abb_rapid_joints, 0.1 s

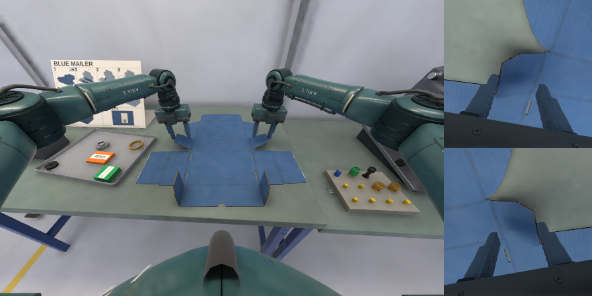R joints 94 24 -94 61 -82 87 -143, 591 -160 58, 0 8 -100, 0 -100 -8, 51. L joints 96 26 -98 63 -80 85 -143, 590 163 58, 1 -8 -100, 1 -100 8, 52. Torso joints 253. Base. Head 0 41. Camera 113 0 409, 75 0 -66, 0 -100 0
T_ROB_R: MoveAbsJ [93.8,24.4,-94.0,61.2,-82.1,87.2,-143.4], vmax, fine, tool0;
T_ROB_R: g_MoveTo 51.3;
T_ROB_L: MoveAbsJ [95.7,25.5,-97.5,62.9,-79.6,84.8,-142.7], vmax, fine, tool0;
T_ROB_L: g_MoveTo 51.7;
Set_torso [252.7];
Set_base [0.0,0.0,0.0];
Set_head [-0.1,41.3];

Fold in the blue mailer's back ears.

T_ROB_R: MoveAbsJ [95.0,21.6,-93.0,59.5,-80.9,88.4,-142.4], vmax, fine, tool0;
T_ROB_R: g_MoveTo 49.9;
T_ROB_L: MoveAbsJ [96.8,23.0,-96.3,61.6,-78.3,85.8,-141.4], vmax, fine, tool0;
T_ROB_L: g_MoveTo 50.2;
Set_base [-0.1,0.1,0.0];
Set_head [-0.2,41.2];
